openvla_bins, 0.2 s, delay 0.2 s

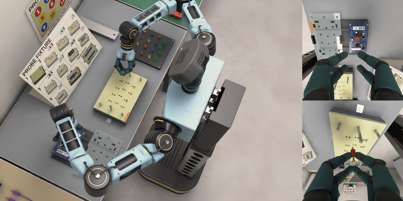R -131 -141 1677, -15 76 63, 97 24 -6, 4, tips 19 -9 130, 19 12 131, -19 5 130, -19 -5 130. L -355 130 1537, -4 36 93, -90 -42 12, 22, tips 19 19 131, 19 -19 131, -19 -19 131, -19 19 131. Base. Camera 1672, 4 -36 -93

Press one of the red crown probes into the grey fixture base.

121 154 137 128 126 125 0 128 128 128 128 128 128 128 128 128 128 128 128 128 128 128 128 128 128 50 128 128 128 128 128 128 128 128 128 128 128 128 128 128 128
